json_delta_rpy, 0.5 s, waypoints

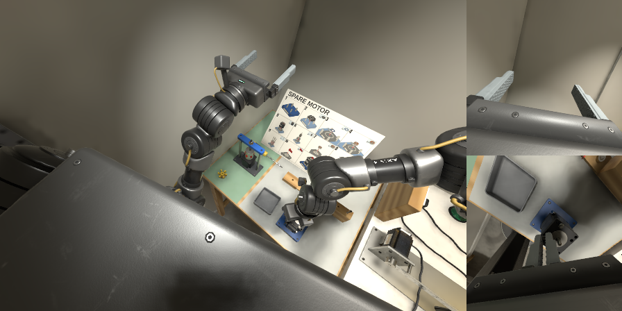R 339 -101 116, 0 0 -100, 58 -82 0, 7. L 544 138 522, 93 -30 20, -32 -95 7, 110. Base. Camera 113 31 769, 48 24 -85, 44 -90 0

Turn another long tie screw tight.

{"right": {"position": {"x": -0.9, "y": 0.9, "z": -0.5}, "rotation": {"roll": 0.1, "pitch": 0.2, "yaw": -40.0}, "grip": 0.00}, "left": {"position": {"x": -0.7, "y": 0.3, "z": -0.2}}, "base": {"forward": 0.2, "left": 0.0, "turn_left": 0.1}}
